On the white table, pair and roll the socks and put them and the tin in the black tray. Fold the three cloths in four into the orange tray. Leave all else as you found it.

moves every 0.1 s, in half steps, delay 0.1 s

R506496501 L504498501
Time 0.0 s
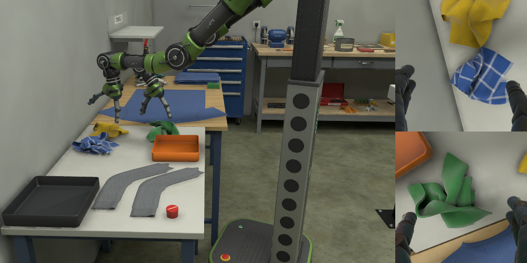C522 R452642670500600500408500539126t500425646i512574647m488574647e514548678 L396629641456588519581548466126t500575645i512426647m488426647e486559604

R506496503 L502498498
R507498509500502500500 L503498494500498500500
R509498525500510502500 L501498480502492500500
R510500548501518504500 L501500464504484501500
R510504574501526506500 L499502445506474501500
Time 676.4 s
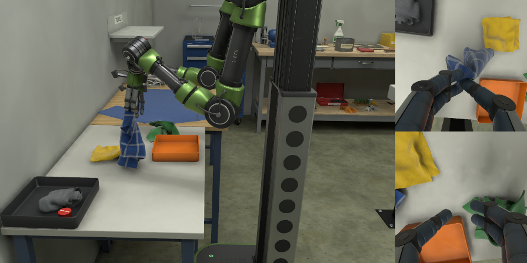C522 R433634647499600500510501599026t500478645i512521647m488521647e517588637 L440602570479598501502500600000t500506646i512495648m488496647e522589525

hold
hold
hold
L502500498
hold
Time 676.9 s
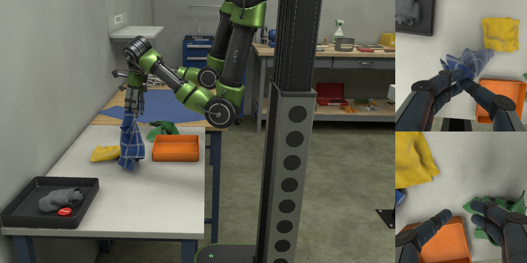C522 R433634647499600500510501599026t500478645i512521647m488521647e517588637 L440602570479598501501500600000t500506646i512495648m488496647e522589525

hold
hold
hold
hold
hold
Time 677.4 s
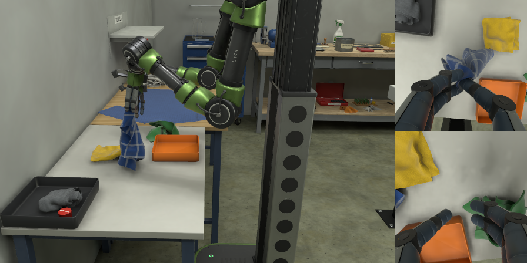C522 R433634647499600500510501599026t500478645i512521647m488521647e517588637 L440602570479598501501500600000t500506646i512495648m488496647e522589525

hold
hold
hold
hold
hold
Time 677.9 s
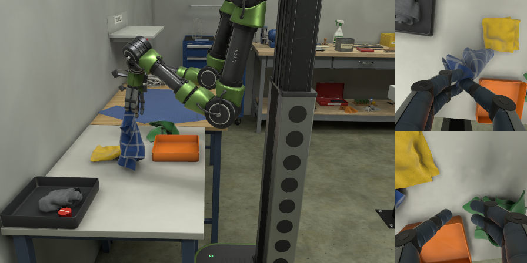C522 R433634647499600500510501599026t500478645i512521647m488521647e517588637 L440602570479598501501500600000t500506646i512495648m488496647e522589525

hold
hold
hold
hold
hold
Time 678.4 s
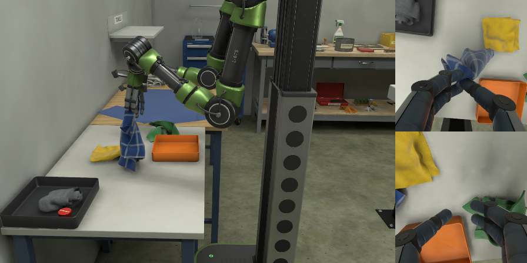C522 R433634647499600500510501599026t500478645i512521647m488521647e517588637 L440602570479598501501500600000t500506646i512495648m488496647e522589525

L502502498
L498504496500498500500
L490512494500496500500
L480518490502492500500
L470526488502490500500
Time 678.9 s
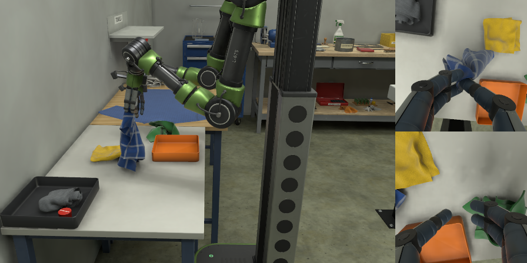C522 R433634647499600500510501599026t500478645i512521647m488521647e517588637 L439603569479598500500500600000t500506646i512495648m488496647e522589525

L464532485502488500500
L460534485502486500500
L460536483502486500500
L460536483504486500500
L460538483504486502500
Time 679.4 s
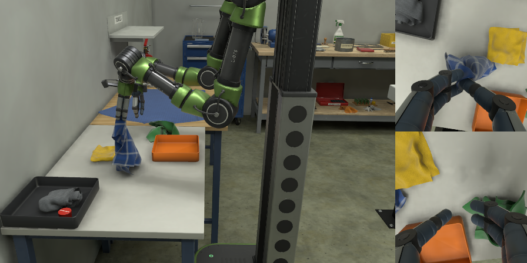C522 R433634647499600500510501599026t500478645i512521647m488521647e517588637 L430610566480598500491498600000t500506646i512495648m488496647e520589525

L462538483502486502500
L464540485502486502500
L466542483502488500500
L466544483504488500500
L468544483502488502500
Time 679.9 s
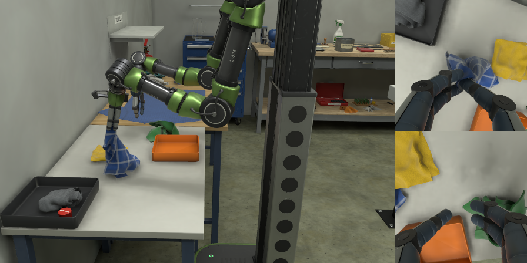C522 R433634647499600500510501599026t500478645i512521647m488521647e517588637 L422619563480598500481496598000t500506646i512495648m488496647e518588525

L468544483502488502500
L468544483502488502500
L468544485502490500500
L470546484502490500500
L472546484502492502500
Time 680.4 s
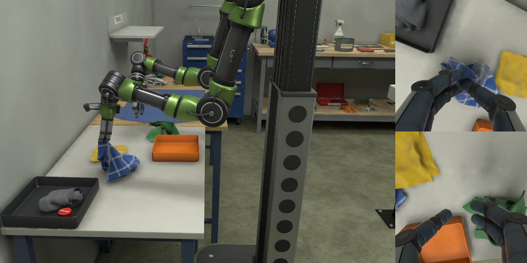C522 R433634647499600500510501599026t500478645i512521647m488521647e517588637 L414629559480598500473494596000t500506646i512495648m488496647e515588525

L474548484502494502500
L476548486502496502500
L478544488
L480536488500496500500
L486524490
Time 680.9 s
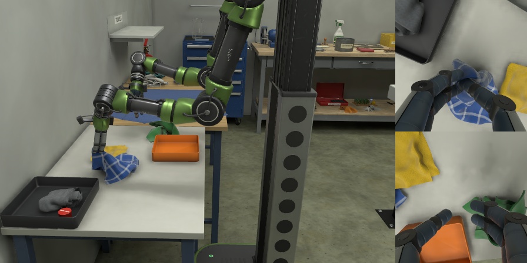C522 R433634647499600500510501599026t500478645i512521647m488521647e517588637 L409639557480598500469493595000t500506646i512495648m488496647e511587524

L492514494
L498506498
hold
hold
hold
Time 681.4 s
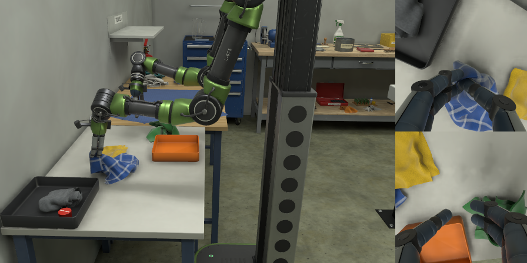C522 R433634647499600500510501599026t500478645i512521647m488521647e517588637 L407642556480598500468494595000t500506646i512495648m488496647e509586524

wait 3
L502498500
hold
hold
L504496500
L506492500
L514484500
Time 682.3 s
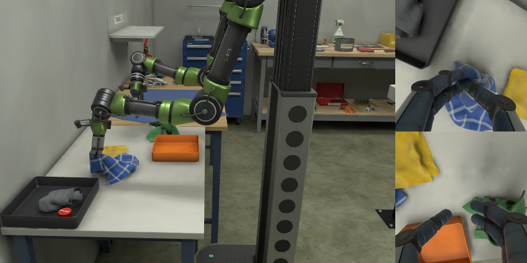C522 R433634647499600500510501599026t500478645i512521647m488521647e517588637 L407642556480598500468494595000t500506646i512495648m488496647e509586524

L520474500502498498500
L530464500502496496500
L536456499502496494500
L540452499500496494500
L540452501500498494500
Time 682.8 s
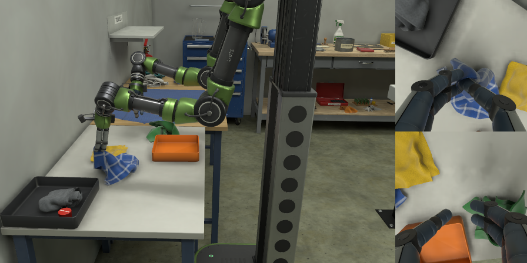C522 R433634647499600500510501599026t500478645i512521647m488521647e517588637 L412635556482598501466493594000t500506646i512495648m488496647e513587524

L542452501500498494500
L542454501502496494500
L546458499502496494500
L550462499500496494500
L552466499500496494500
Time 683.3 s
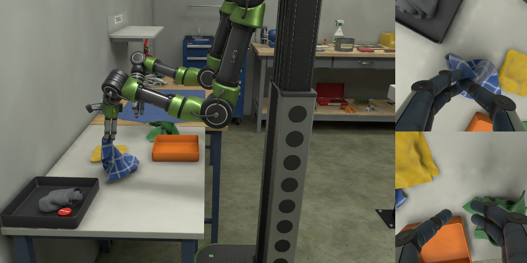C522 R433634647499600500510501599026t500478645i512521647m488521647e517588637 L421626556486599501464494593000t500506646i512495648m488496647e518588523

L556470499500496494500
L556470497500496496500
L556472497500496496500
L556478497500494494500
L556486497502494492500
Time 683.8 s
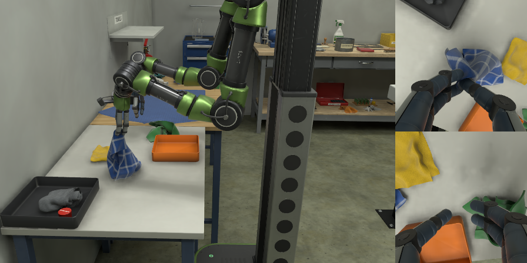C522 R433634647499600500510501599026t500478645i512521647m488521647e517588637 L433619556490599500460496592000t500506646i512495648m488496647e527590522

L556500493502494492500
L556512491500496492500
L556520489500496492500
L556526489500496492500
L554528489500494492500
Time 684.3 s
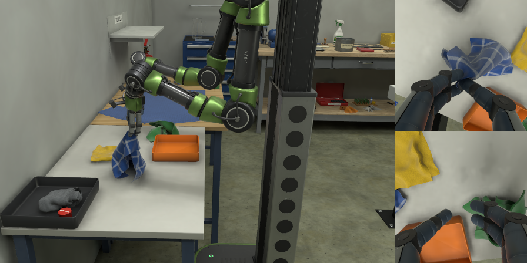C522 R433634647499600500510501599026t500478645i512521647m488521647e517588637 L444621555495600500457497590000t500506646i512495648m488496647e534590520

L554530489500494492500
L550532489500496494500
L548536489500496496500
L546542489
L544544489500496498500
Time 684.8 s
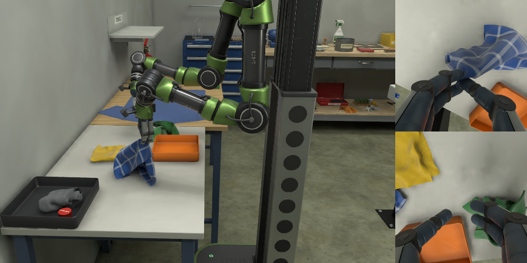C522 R433634647499600500510501599026t500478645i512521647m488521647e517588637 L455628553499600500454499589000t500506646i512495648m488496647e544590518

L542546489
L540546489500496500500
L536542489
L532534491
L522524494500498500500
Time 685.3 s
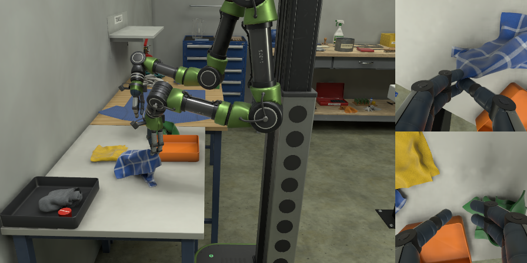C522 R433634647499600500510501599026t500478645i512521647m488521647e517588637 L463638551500600500452500588000t500506646i512495648m488497647e556588515

L514514496
hold
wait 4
L500498498
L500494498
L494484496500502502500
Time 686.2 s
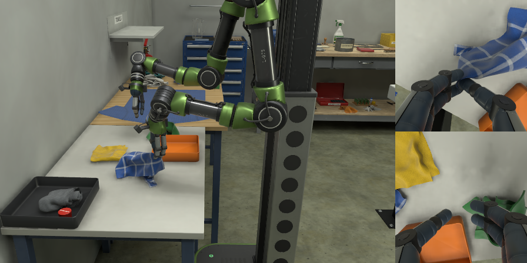C522 R433634647499600500510501599026t500478645i512521647m488521647e517588637 L465640550500600500451500587000t500506646i512495648m488497647e558588515

L490474494500504504500
L484464490500506504500
L482456488500506504500
L480452486500506504500
L480450486500506504500
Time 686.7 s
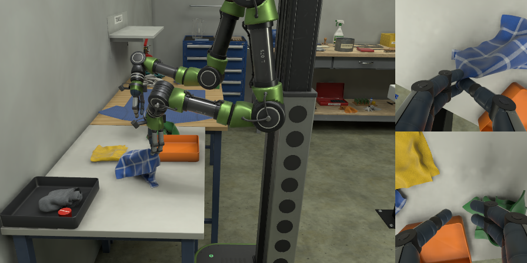C522 R433634647499600500510501599026t500478645i512521647m488521647e517588637 L462635549498600500454499589000t500506646i512495648m488497647e556588516

L478450486500508504500
L476452486500508504500
L472458486498508506500
L466462487498508506500
L462468487498508506500
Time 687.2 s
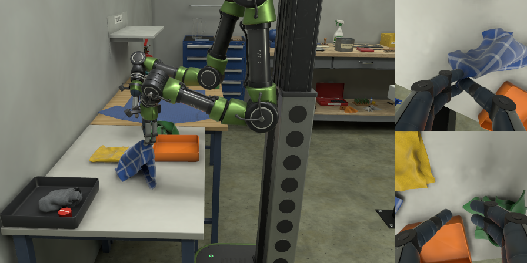C522 R433634647499600500510501599026t500478645i512521647m488521647e517588637 L457625546494600500459497591000t500506646i512495648m488496647e550589518

L456472487500508508500
L456476485500508508500
L454476485500508508500
L454478487498508508500
L452480489498508510500
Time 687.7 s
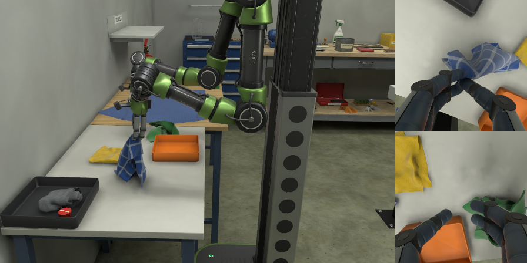C522 R433634647499600500510501599026t500478645i512521647m488521647e517588637 L446618543489599500465496594000t500506646i512495648m488496647e540590519

L450486493498508510500
L450492497498508512500
L448498501498510512500
L450500503500510512500
L454500503500508512500
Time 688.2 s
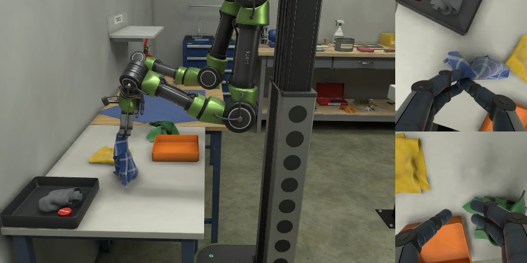C522 R433634647499600500510501599026t500478645i512521647m488521647e517588637 L436616542482598500471495595000t500506646i512495648m488496647e533590520

L460500501500506510500
L474500500498504508500
L484500500
L494500500500502502500
hold
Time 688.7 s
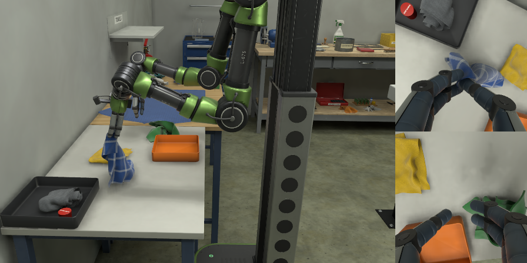C522 R433634647499600500510501599026t500478645i512521647m488521647e517588637 L428617542476597500476494597000t500506646i512495648m488496647e528590520

hold
hold
hold
hold
hold
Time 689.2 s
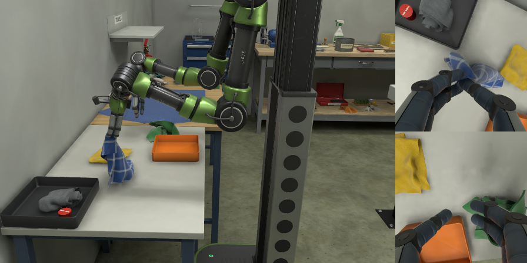C522 R433634647499600500510501599026t500478645i512521647m488521647e517588637 L427617542476597501476493597000t500506646i512495648m488496647e528590520

hold
hold
hold
R504498496t500495500i500505500m500505500 L502498500
R506498492500500502500t500493500i500507500m500507500 L502498502500498500500
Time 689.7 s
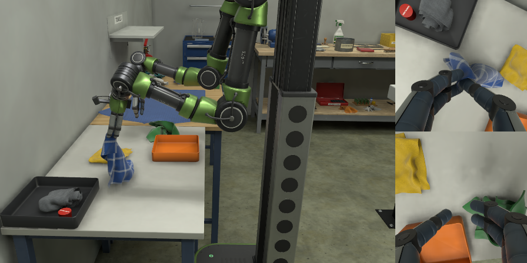C522 R433634647499600500510501599027t500478645i512521646m488522647e517588637 L427617542476597501476493597000t500506646i512495648m488496647e528590520

R512498482500500508500 L504496508502494500500
R520498470498502512500 L506494514502490500500
R527500456498502518500 L508492520504486498500
R533500447498502520500 L508490524504484498500
R535500441498502522500 L506490526504482498500
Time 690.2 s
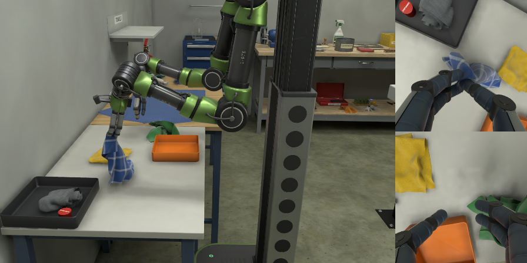C522 R436634643494600499511502599040t500471646i512528647m488528647e523589635 L428616544476597500471493596000t500506646i512495648m488496647e528590520

R535498439498502524500 L506490528504482498500
R535498439498502524500 L506490528504482498500
R537500439498502524500 L508490528504482498500
R535502439496502522500 L508490528504480498500
R535502439496502522500 L508490526506480498500
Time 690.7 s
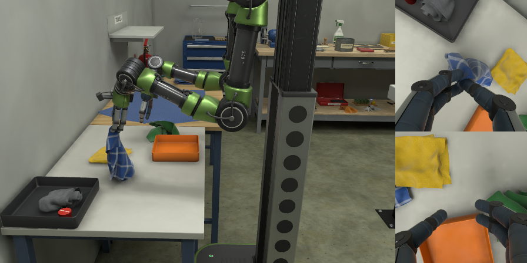C522 R442634630477597499512504599040t500471646i512528647m488528647e541590629 L429614550478598500459491591000t500506646i512495648m488496647e529590521

R533504439494502520500 L506492524504480498500
R531506439492502518500 L506494524504482496500
R529508440492502516500 L504496522504482496500
R527508438490502516500 L504496522504482496500
R529510438490502516500 L506496520504480496500
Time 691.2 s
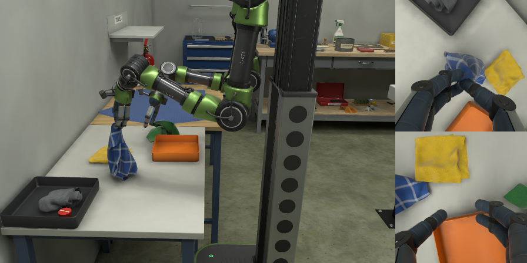C522 R449635617463593495513510599040t500471646i512528647m488528647e557588628 L430613556481598500446489584000t500506646i512495648m488496647e529590522

R529510438490502516500 L506494522504480498500
R529510440492502516500 L506494522504482498500
R529508440492502516500 L506494522504482496500
R529508440492500516500 L504494522504482496500
R529510440490500514500 L504496520502482496500
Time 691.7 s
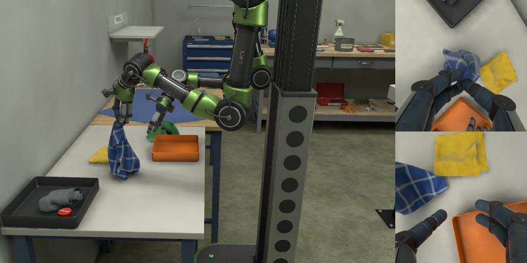C522 R455637602452587490513518598040t500471646i512528647m488528647e570585634 L431612561484599500434489574000t500506646i512495648m488497647e528590523

R527510446492500514500 L504496518502482498500
R523508454492502512500 L506496514502484498500
R517504468 L506496510502490498500
R510502480496500506500 L504498506
R506500490
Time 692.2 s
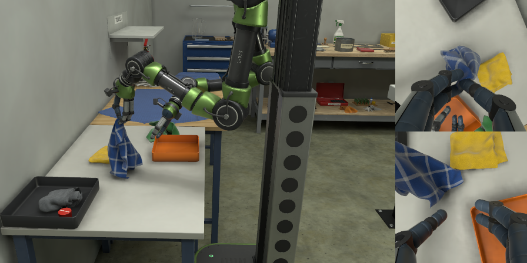C522 R459638592445582487512524596040t500471646i512528647m488528647e574583640 L432612564486599500426489566000t500506646i512495648m488497647e528590523

L502500500500498500500
hold
hold
hold
hold
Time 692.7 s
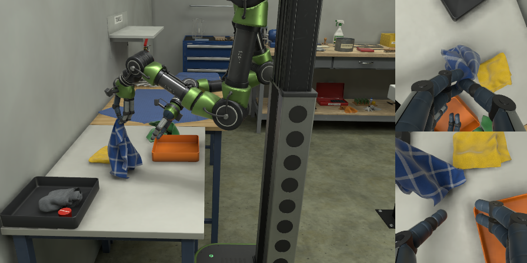C522 R459639592444582486511524596040t500471646i512528647m488528647e574583641 L432612564486599500425489565000t500506646i512495648m488497647e528590523

R502500496t500503500i500497500m500497500
R500502492502500500500t500505499i500497499m500496499
R498506478504502502500t500503500i500497500m500497500 L502498500
R497508466508504504500t500505499i500496500m500495499
R495512450510504508500t500499500i500499500m500499500
R495516440512504508500
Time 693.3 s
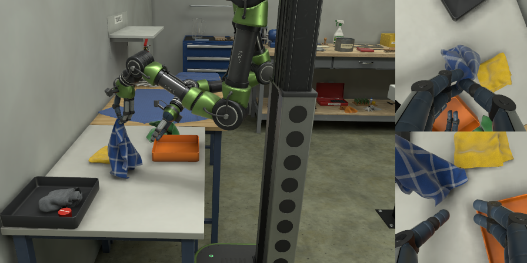C522 R459640589443582488512522597033t500475645i512525646m488525647e572583643 L432612564486599500425489565000t500506646i512495648m488497647e528590523

R493518432512504510500i500501500
R495518430512504510500m500501500
R491516430512504510500
R489518430512504510500
R485518432512506508500
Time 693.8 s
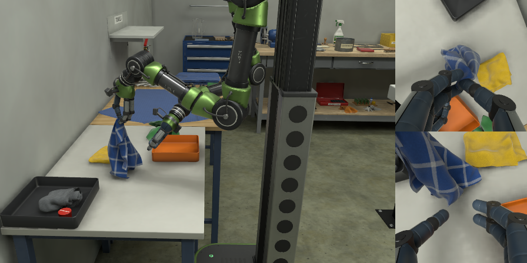C522 R457644576438578498514514598034t500474645i512525646m488524647e560586647 L432612564486599500425489565000t500506646i512495648m488497647e528590523

R481518434514508506500
R477518436514508504500
R473520436514508504500
R471520438512508504500
R471518438512508504500
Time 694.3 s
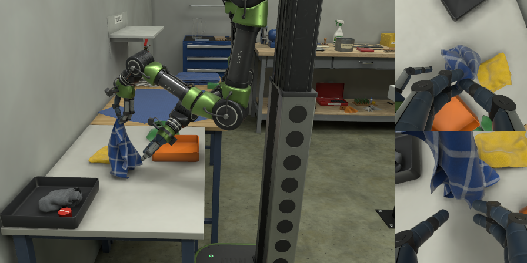C522 R452648562435575509519504598034t500474645i512525646m488525647e546590639 L432612564486599500425489565000t500506646i512495648m488497647e528590523

R475516444512506504500
R479514452510506504500
R487510468
R494504482504502502500
R498502492
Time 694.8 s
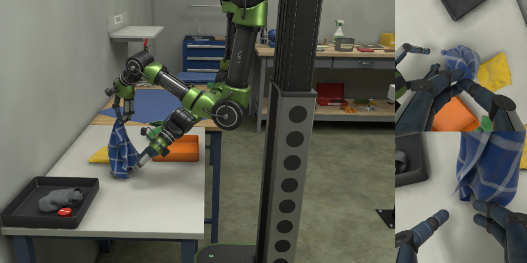C522 R446652551433572518524497597034t500474645i512525646m488525647e536590627 L432612564486599500425489565000t500506646i512495648m488497647e528590523

hold
hold
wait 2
R498500502
R494500502
R488502504
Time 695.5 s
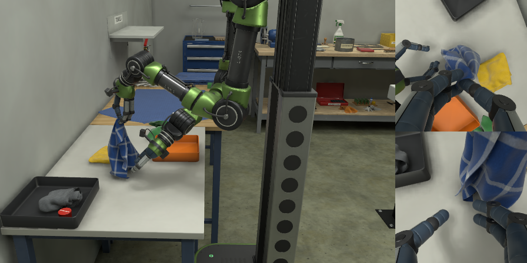C522 R446652550433572519524496597034t500474645i512525646m488525647e535590625 L432612564486599500425489565000t500506646i512495648m488497647e528590523

R482504504
R478506506
R474506506
R474504506
R474504506
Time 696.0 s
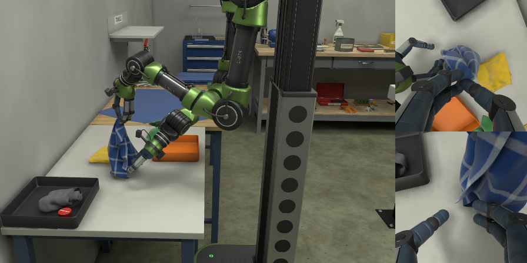C522 R442653551433572519524496597034t500474645i512525646m488525647e534590624 L432612564486599500425489565000t500506646i512495648m488497647e528590523

R474506506
R476506506
R480504504
R486502502
hold
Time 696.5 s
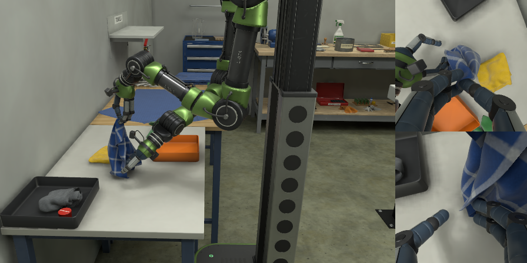C522 R436655552433572519524496597034t500474645i512525646m488525647e531590621 L432612564486599500425489565000t500506646i512495648m488497647e528590523

R498500502
hold
hold
hold
Rt500503500i500497500m500496500
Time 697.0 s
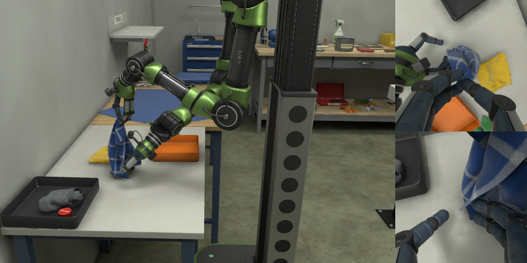C522 R435655552433572519524496597034t500474645i512525646m488525647e531590621 L432612564486599500425489565000t500506646i512495648m488497647e528590523

Rt500504500i500496500m500495500
Ri500496500
Rt500504500i500496500m500495500
Rt500504500i500496500m500495500
R502498500i500496500m500495500
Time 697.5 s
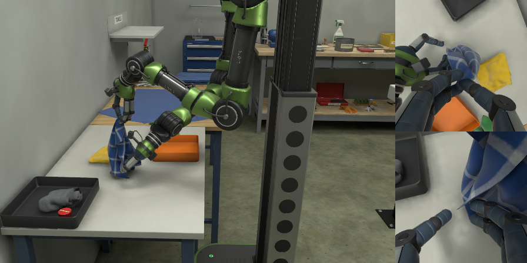C522 R435655552433572519524496597024t500478645i512520646m488519647e531590621 L432612564486599500425489565000t500506646i512495648m488497647e528590523

Rt500504500i500496500m500495500
Rt500504500i500496500m500495500
Ri500496500m500495500
Rt500504500i500496500m500495500
Rt500504500i500496500m500495500
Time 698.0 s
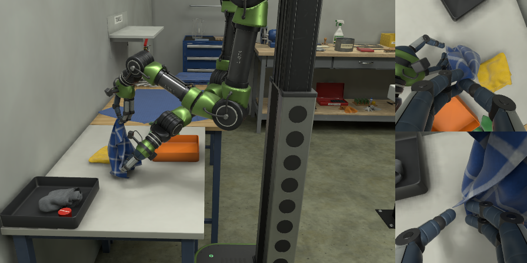C522 R435655552433572519524496597012t500484645i512514646m488512647e531590621 L432612564486599500425489565000t500506646i512495648m488497647e528590523

Ri500496500m500495500
Rt500504500i500496500m500495500
Rt500504500i500496500m500495500
Ri500496500m500495500
Rt500504500i500495500m500495499
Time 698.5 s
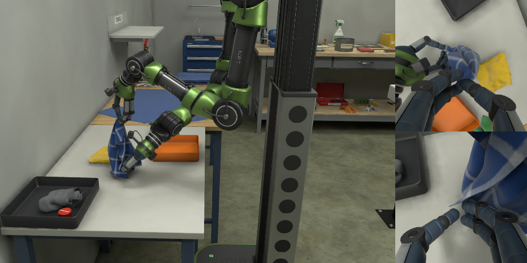C522 R435655552433572519524496597000t500490645i512509646m488505647e531590621 L432612564486599500425489565000t500506646i512495648m488497647e528590523

Rt500504500i500495500m500496499
Rt500504500i500495500m500497500
Rt500504500i500495500
R502498502t500505500i500496500
Rt500505500
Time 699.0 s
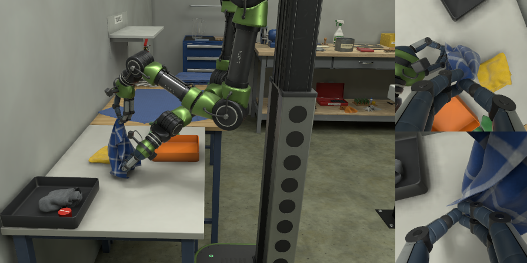C522 R435655552433572519524496597000t500493646i512503647m488502648e531590621 L432612564486599500425489565000t500506646i512495648m488497647e528590523

R502500504t500503498m500496498
Rt500510495i500491496m500491496
Rt500517490i500485492m500485492
R502498502t500522487i500482490m500482490
hold
